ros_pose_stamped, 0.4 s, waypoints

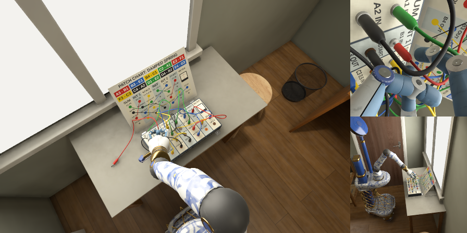R 597 -92 93, 63 -33 -70, 62 -32 72, 25, tips 0 28 102, 14 8 147, -15 9 147. Base. Camera 332 14 995, 30 -22 -93, -58 -82 1
pose: {position: {x: 0.5972, y: -0.0920, z: 0.0935}, orientation: {x: 0.786, y: 0.481, z: 0.200, w: 0.334}}
gripper: {position: 0.0253}
thumb: {thumb_x: 0.0000, thumb_y: 0.0280, thumb_z: 0.1022}
index: {index_x: 0.0144, index_y: 0.0083, index_z: 0.1468}
middle: {middle_x: -0.0150, middle_y: 0.0086, middle_z: 0.1466}
base: {forward: 0.0000, left: 0.0000, turn_left: 0.000}

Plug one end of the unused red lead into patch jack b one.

gripper: {position: 0.0079}
thumb: {thumb_x: 0.0000, thumb_y: 0.0285, thumb_z: 0.1018}
index: {index_x: -0.0037, index_y: -0.0017, index_z: 0.1368}
middle: {middle_x: 0.0030, middle_y: -0.0024, middle_z: 0.1366}
base: {forward: -0.0001, left: 0.0002, turn_left: 0.000}
